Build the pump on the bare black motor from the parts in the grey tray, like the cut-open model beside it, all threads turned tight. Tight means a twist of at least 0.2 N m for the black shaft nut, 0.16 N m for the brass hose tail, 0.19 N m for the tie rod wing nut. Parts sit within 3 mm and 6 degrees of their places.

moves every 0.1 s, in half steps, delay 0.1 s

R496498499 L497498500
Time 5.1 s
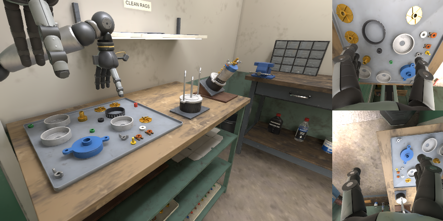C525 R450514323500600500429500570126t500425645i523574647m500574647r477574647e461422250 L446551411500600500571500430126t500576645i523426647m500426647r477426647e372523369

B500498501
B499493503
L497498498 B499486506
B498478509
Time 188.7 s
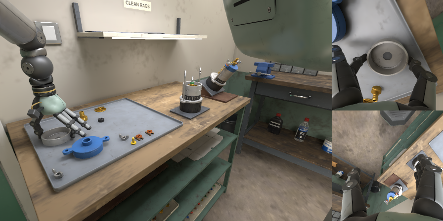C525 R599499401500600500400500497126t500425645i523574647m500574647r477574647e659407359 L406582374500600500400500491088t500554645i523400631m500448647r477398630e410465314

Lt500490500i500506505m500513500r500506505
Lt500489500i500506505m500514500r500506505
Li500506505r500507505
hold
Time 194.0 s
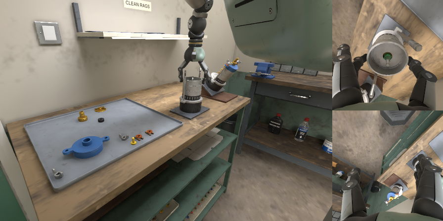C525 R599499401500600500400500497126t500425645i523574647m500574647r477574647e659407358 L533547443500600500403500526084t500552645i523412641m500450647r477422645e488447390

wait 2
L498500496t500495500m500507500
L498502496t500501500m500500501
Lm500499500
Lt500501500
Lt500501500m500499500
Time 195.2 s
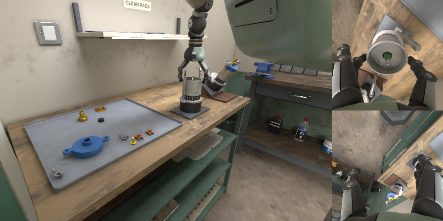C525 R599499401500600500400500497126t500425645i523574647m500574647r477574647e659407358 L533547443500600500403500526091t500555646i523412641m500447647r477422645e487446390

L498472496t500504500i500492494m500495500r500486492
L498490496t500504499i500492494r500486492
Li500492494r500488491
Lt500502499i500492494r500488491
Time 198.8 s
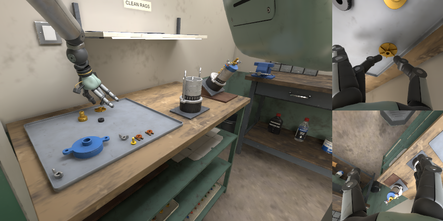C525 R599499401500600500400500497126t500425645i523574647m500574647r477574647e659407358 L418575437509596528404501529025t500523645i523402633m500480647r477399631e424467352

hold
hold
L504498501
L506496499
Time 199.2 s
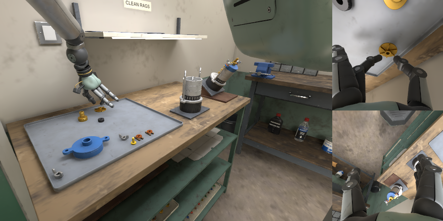C525 R599499401500600500400500497126t500425645i523574647m500574647r477574647e659407359 L418575437509596528404500528025t500523645i523402633m500480647r477399631e424467352

hold
L504496498
hold
hold
L504516505
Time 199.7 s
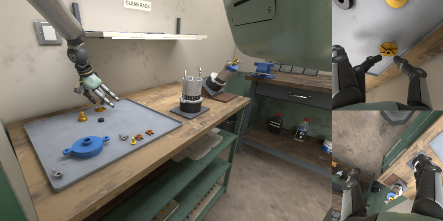C525 R599499401500600500400500497126t500425645i523574647m500574647r477574647e659407359 L419575437509596528404500528025t500523645i523402633m500480647r477399631e424467352

L504532512
L505532511
L504522505
L502510501502498501500
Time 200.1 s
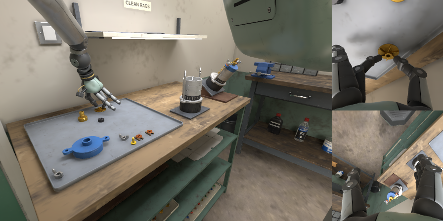C525 R599499401500600500400500497126t500425645i523574647m500574647r477574647e659407359 L419580439509596528404501528025t500523645i523402633m500480647r477399631e427470355

hold
hold
hold
hold
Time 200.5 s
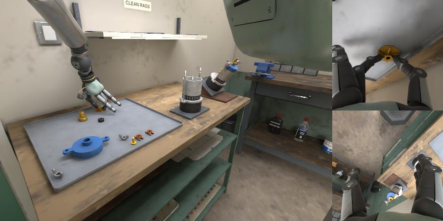C525 R599499401500600500400500497126t500425645i523574647m500574647r477574647e659407359 L419582440508596528404500528025t500522645i523402633m500480647r477399631e427471356

L502500497t500498500m500502500r500498498
Lt500495500m500505500
Lm500505500
Lt500495500m500505500
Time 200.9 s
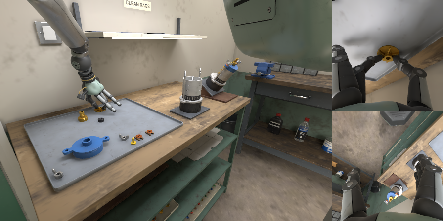C525 R599499401500600500400500497126t500425645i523574647m500574647r477574647e659407359 L419582440508596528404500527023t500522645i523402633m500481647r477400631e427471356

Lt500495500m500505500
Lt500499500m500502500
Lt500496498i500497497m500506497r500499499
Lt500496498i500501500m500507497r500502502
L503500495t500494498i500502502m500508497r500504503
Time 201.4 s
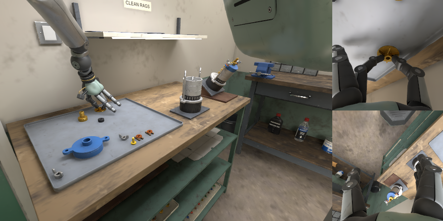C525 R599499401500600500400500497126t500425645i523574647m500574647r477574647e659407359 L419582439508596528404500528015t500518645i523403634m500485647r477401632e427471356

L514498488i500502502r500504503
L526498477i500501501r500504503
L540498464r500505504
L548498456
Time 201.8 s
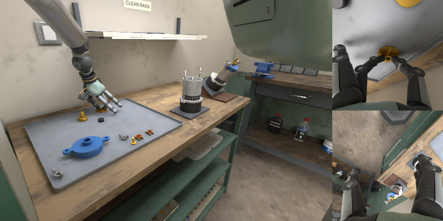C525 R599499401500600500400500497126t500425645i523574647m500574647r477574647e659407359 L423582437508596528404500528014t500518645i523406637m500487646r477405636e425470354

L552498453
L554498455t500495499m500505499r500500499
L554500457
L556500458e491492484
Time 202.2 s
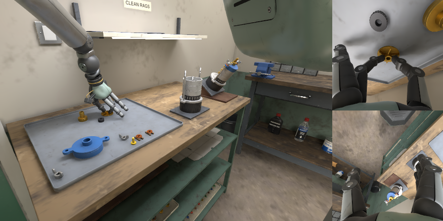C525 R599499401500600500400500497126t500425645i523574647m500574647r477574647e659407358 L433582427508596529404499527014t500518645i523406637m500487646r477409639e420469346

L557500460t500494498i500501500m500506498
L556500461m500505498r500496497
L560500464
L560500466i500504503
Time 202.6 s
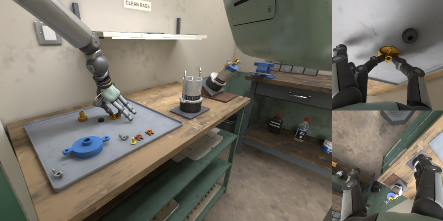C525 R599499401500600500400500497126t500425645i523574647m500574647r477574647e659407359 L445582419508596529404499527014t500519645i523408638m500487646r477412640e418468342

L561500469i500507504r500496497
L561500469
L557500471i500502501
L549500476i500502501
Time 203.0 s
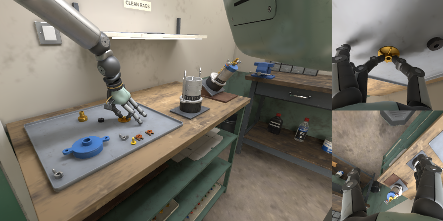C525 R599499401500600500400500497126t500425645i523574647m500574647r477574647e659407359 L457582413508596529404500527014t500518645i523415641m500487646r477411640e418468341

L530500485
L511500495
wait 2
Lt500495499m500504499r500497498
L503498500497500500500t500498500m500501500r500499499
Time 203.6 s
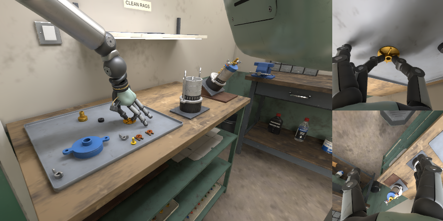C525 R599499401500600500400500497126t500425645i523574647m500574647r477574647e659407359 L462582410508596528404500527014t500518645i523415642m500487646r477411640e418469342

L502496501488500504500t500501500m500499500r500499500
L502494504479500505500e527488553
L501494508473500508500t500501500m500499500
L500494507469500510500t500502500
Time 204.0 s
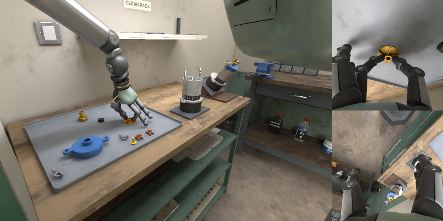C525 R599499401500600500400500497126t500425645i523574647m500574647r477574647e659407359 L463581410506598520404500528016t500519645i523415642m500485647r477412641e421468347

L501494506473500508500t500504500m500497500
L502496501481498506500m500496500
Lt500502500i500497498m500495500r500498499
L500498497497500500500i500491494r500493495
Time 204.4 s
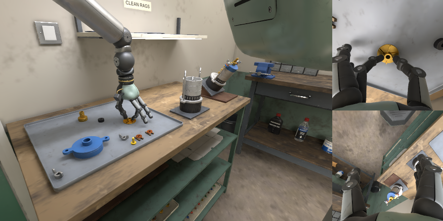C525 R599499402500600500400500497126t500425645i523574647m500574647r477574647e659407359 L463581411500600501404500527021t500522645i523415642m500483647r477411640e429466359

Li500488492r500490493
Li500487491r500491493
Li500490493r500493494
L504504498i500493495r500495495
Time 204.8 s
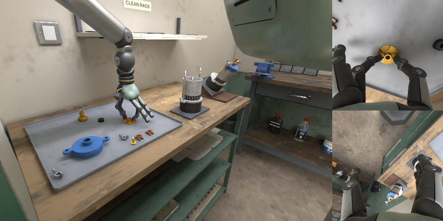C525 R599498401500600500400500497126t500425645i523574647m500574647r477574647e659407359 L462581411500600500404500527025t500523645i523405635m500480647r477403634e430466360

L502506497
L502504497i500499499r500496496
Lr500498498
Li500499499
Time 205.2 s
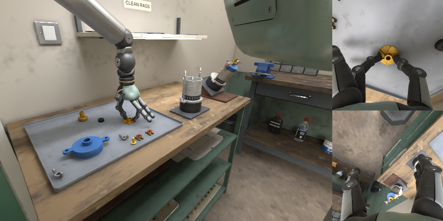C525 R599499401500600500400500497126t500425645i523574647m500574647r477574647e659407359 L463582411500600500404500527025t500523645i523399630m500480647r477402633e430467360

Li500498498
Lt500497500i500498498m500503500r500495495
Lt500494500m500506500
hold
Lt500494500m500506500
Lt500498499m500503499
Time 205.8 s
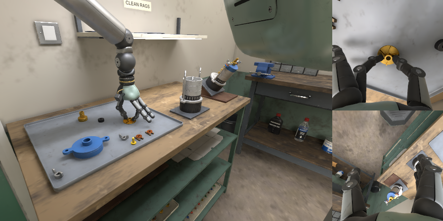C525 R599499401500600500400500497126t500425645i523574647m500574647r477574647e659407359 L463582411500600500404500527019t500520645i523400631m500484647r477402633e430467360

Lt500495498i500499499m500507497r500497497
Li500503502r500501500
Lt500493498i500505504m500508497r500502502
Lt500494498i500504503m500507498r500502502
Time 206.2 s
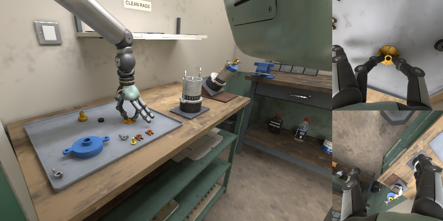C525 R599499401500600500400500497126t500425645i523574647m500574647r477574647e659407359 L463582411500600500404500527015t500519645i523403634m500486646r477405635e430467360

Li500502501r500501501
hold
hold
L501498498
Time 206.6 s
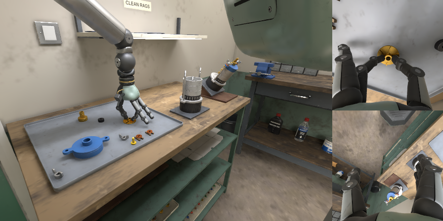C525 R599499401500600500400500497126t500425645i523574647m500574647r477574647e659407359 L463582411500600500404500527014t500518645i523411640m500487646r477406637e430467360

L501494498i500497498r500501501
L501480498
L503462500i500496497m500506498
L510432502t500496499i500496497m500505498r500499499
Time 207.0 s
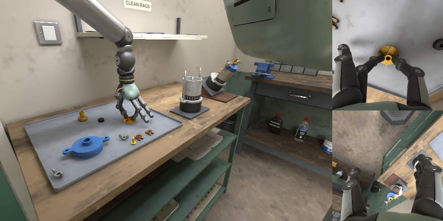C525 R599499401500600500400500497126t500425645i523574647m500574647r477574647e659407359 L463579411500600500404500527014t500518645i523410640m500486647r477407637e429466360

L521406508i500495496r500498498e500456500
L543398518e513450516
L564404527r500501500
L576406534499500502500m500506498r500503502
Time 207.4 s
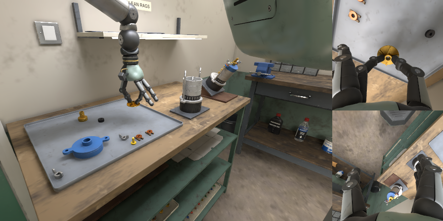C525 R599498401500600500400500497126t500425645i523574647m500574647r477574647e659407359 L469560414501600500404501527014t500518645i523410639m500486647r477406636e429458359

L578408535t500495498i500496497m500507497r500505503e554440548
L576410534500498500500t500494498m500508497r500506504e561430545
L576410534i500497498r500505503e566430541
L582418533i500498499r500504503e575438543
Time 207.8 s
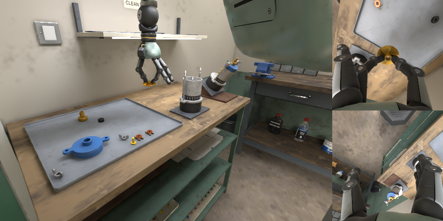C525 R599499402500600500400500497126t500425645i523574647m500574647r477574647e659407359 L486540422500600500404500527014t500518645i523409639m500486647r477411639e439446368

L589426537r500503502e588438542
L598446544500498500500e597460546
L608464548e604484551
L610484548e611500551
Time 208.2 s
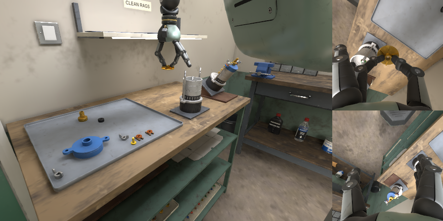C525 R599499401500600500400500497126t500425645i523574647m500574647r477574647e659407358 L507527431500600500403500526014t500518645i523407638m500486647r477415642e457433376

L608498548
L599516543
L581530534
L543544518
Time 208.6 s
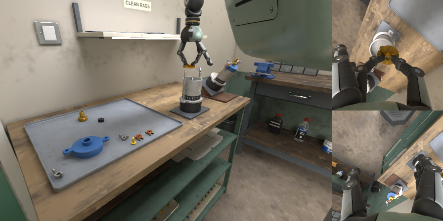C525 R599499401500600500400500497126t500425645i523574647m500574647r477574647e659407359 L530528441500600499403500526014t500518645i523407637m500486647r477415642e481435386

L512550504
L497534498
L495508497
hold
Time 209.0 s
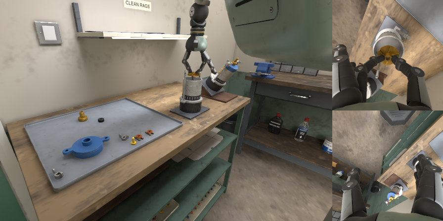C525 R599499401500600500400500497126t500425645i523574647m500574647r477574647e659407358 L533537443500600500403500526014t500518645i523407637m500486647r477415642e487441389

hold
hold
hold
L495498497
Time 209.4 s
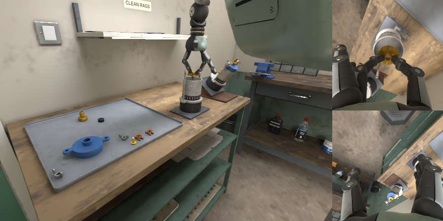C525 R599499401500600500400500497126t500425645i523574647m500574647r477574647e659407358 L534536443500600500403500526014t500518645i523407637m500486647r477415642e487441389

L493498495
hold
hold
hold
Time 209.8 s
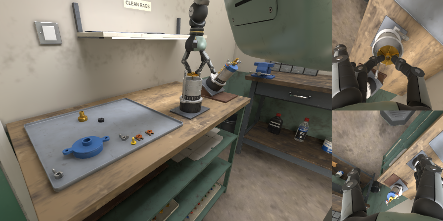C525 R599499401500600500400500497126t500425645i523574647m500574647r477574647e659407358 L533536442500600500403500526014t500518645i523407637m500486647r477415642e486441388

hold
L498500499
L498504499
L500506497
L500506497
L500506497
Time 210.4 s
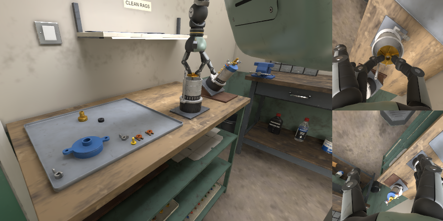C525 R599499401500600500400500497126t500425645i523574647m500574647r477574647e659407358 L533538443500600500403500526014t500518645i523407637m500486647r477415642e487442389

L500508497
L500508497
L498508496
L498508496
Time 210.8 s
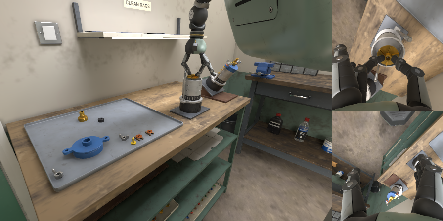C525 R599499401500600500400500497126t500425645i523574647m500574647r477574647e659407358 L533540443500600500403500526014t500518645i523407637m500486647r477415642e487443389

L498508496
L500510497
L498510499
L500510497
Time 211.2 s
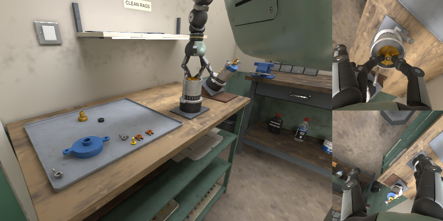C525 R599499401500600500400500497126t500425645i523574647m500574647r477574647e659407358 L533542443500600500403500526014t500518645i523407637m500486647r477415642e487445389

L500508497
L500508497
L500504497
hold
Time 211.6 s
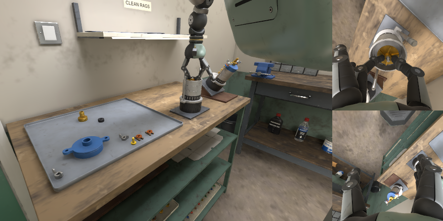C525 R599499401500600500400500497126t500425645i523574647m500574647r477574647e659407358 L533544443500600500403500526014t500518645i523407637m500486647r477415642e487446390

hold
L500498497500498500500t500497499m500504498
L500498497500494500500t500499500m500500501
L500498497500494500500t500501500m500499500
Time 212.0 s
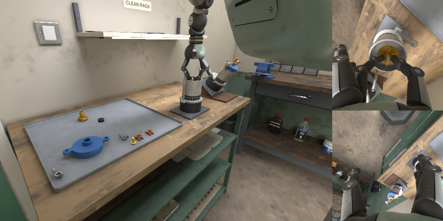C525 R599499401500600500400500497126t500425645i523574647m500574647r477574647e659407358 L533545443500600500403500525014t500518645i523407637m500486647r477415642e487446390

L500498497500496500500t500501500
Lt500501500m500499500
L500498497500502500500t500501500m500498500
L498494496500506500500t500505500m500494500r500499499
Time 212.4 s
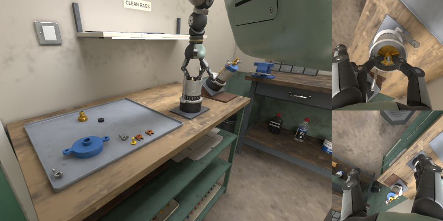C525 R599499401500600500400500497126t500425645i523574647m500574647r477574647e659407358 L533544443500600500402500522017t500519645i523407637m500485647r477415642e487447390

L498488496500506500500t500510499i500495496m500490499r500491494
L498474496i500493494r500487491
L497456498t500505500i500493494m500494500r500487491e502472494
L488430496t500501500i500494495r500490493e495458489
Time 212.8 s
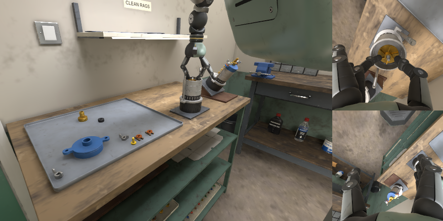C525 R599499401500600500400500497126t500425645i523574647m500574647r477574647e659407358 L533542443500600500403500525031t500526645i523404635m500477646r477408638e487445389

L474414492i500496496r500494495e480452483
L436438480501502498500e443458477
L397474469r500498498e409476470
L378498466500502500500i500499499r500496496
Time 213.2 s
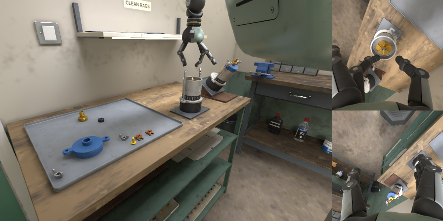C525 R600499401500600500400500497126t500425645i523574647m500574647r477574647e659407358 L526527441500600500403500526035t500528645i523399630m500475647r477400632e480434385

L377506463500502500500r500496496
L387520455503502500500i500499500
L400534445503502500500r500496496
L412552434500502500500r500496496
